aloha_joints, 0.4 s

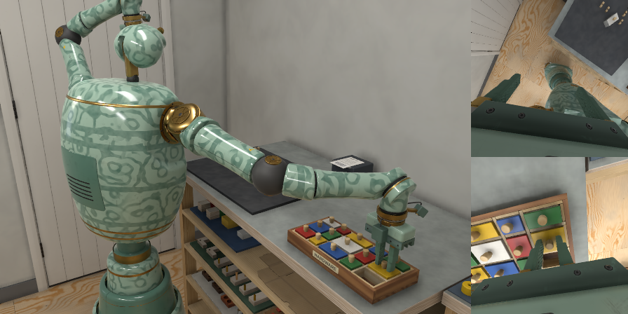R joints 138 107 -126 55 112 -104 5, 193 -780 62, 0 0 -100, -35 -94 0, 26. L joints 168 51 -105 109 -95 143 -173, 287 239 485, 10 0 -100, 0 -100 0, 110. Torso joints 334. Base. Camera -744 -1066 680, 73 59 -34, 63 -78 -1
[2.930, 0.885, -1.828, 1.909, -1.650, 2.492, -3.015, 1.00, 2.401, 1.871, -2.197, 0.957, 1.955, -1.819, 0.081, 0.23, 0.334, 0.000, 0.000, 0.000]

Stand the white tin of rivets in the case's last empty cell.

[2.929, 0.884, -1.829, 1.908, -1.650, 2.491, -3.016, 1.00, 2.280, 1.882, -2.021, 1.197, 2.025, -1.966, 0.368, 0.26, 0.334, 0.000, 0.000, 0.000]
